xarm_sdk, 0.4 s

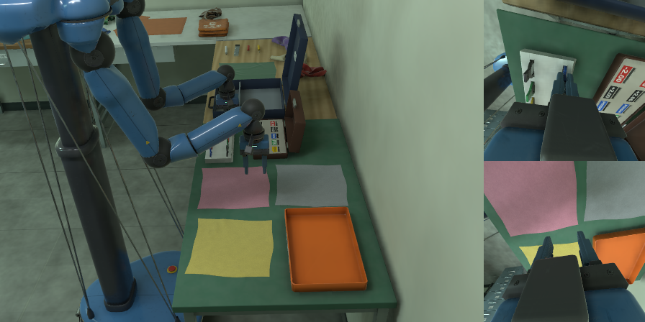R 489 -79 142, 0 0 -100, 100 1 0, 50. L 377 412 52, 0 1 -100, 100 0 0, 6. Base. Camera 505 -1400 1070, -4 83 -56, 100 1 -5
right.set_servo_cartesian([488.6, -79.0, 141.7, 179.8, -0.3, 90.4])
right.set_gripper_position(450)
left.set_servo_cartesian([376.6, 411.6, 52.1, 180.0, -0.3, 90.1])
left.set_gripper_position(59)
base.move(0.0, 0.0, 0.0)

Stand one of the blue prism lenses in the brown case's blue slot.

left.set_servo_cartesian([376.6, 411.5, 51.8, 180.0, -0.3, 90.0])
left.set_gripper_position(32)
base.move(0.0, 0.2, 0.0)
